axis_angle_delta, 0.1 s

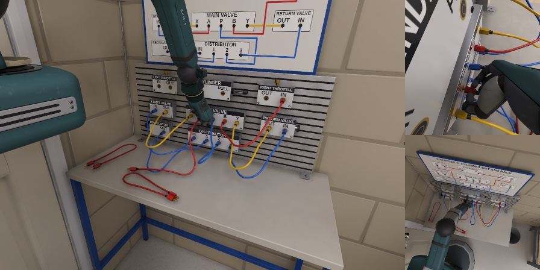R 684 13 170, 52 56 -65, 0 -76 -65, 7, tips 17 30 107, 18 60 107, 7 43 71. Camera -60 -391 466, 81 42 -39, 47 -88 2

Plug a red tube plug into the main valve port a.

position: -0.2 -0.3 0.1; rotation: -0.50 0.12 0.85 0.3; gripper: 1.1; thumb: 0.0 -0.1 0.0; index: -0.1 0.8 0.0; middle: 0.0 -0.1 0.2
